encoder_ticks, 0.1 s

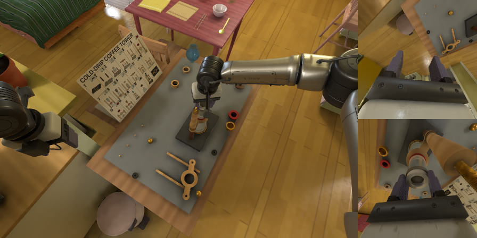R joints 88 37 -110 93 -93 69 64, 548 -199 255, 0 0 -100, 12 99 0, 46. L joints 95 56 -92 122 93 -90 69, 435 239 416, 0 0 -100, 3 -100 0, 61. Torso joints 749. Base. Head -15 63. Camera 221 -16 837, 43 -11 -89, -25 -97 0
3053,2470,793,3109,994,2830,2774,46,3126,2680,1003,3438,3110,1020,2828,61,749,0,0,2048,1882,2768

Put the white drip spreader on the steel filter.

3053,2470,793,3109,994,2829,2774,57,3126,2680,1003,3438,3110,1020,2828,61,749,0,0,2048,1884,2768
